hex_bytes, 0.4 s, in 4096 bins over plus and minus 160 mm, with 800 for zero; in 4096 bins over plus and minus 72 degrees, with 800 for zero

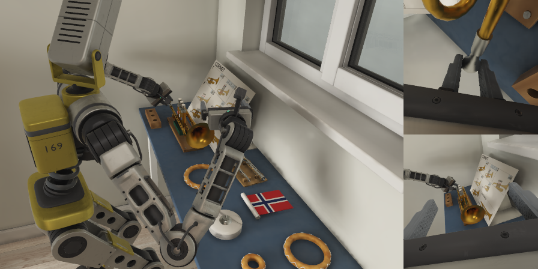R 74 415 859, -10 7 99, 99 -2 10, 110. L -151 687 1452, 35 66 66, -74 63 -24, 25. Base. Camera 763, 1 52 86, 100 -2 0

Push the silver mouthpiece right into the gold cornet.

80080080080080080000082C8017E8800800800FF5800800800
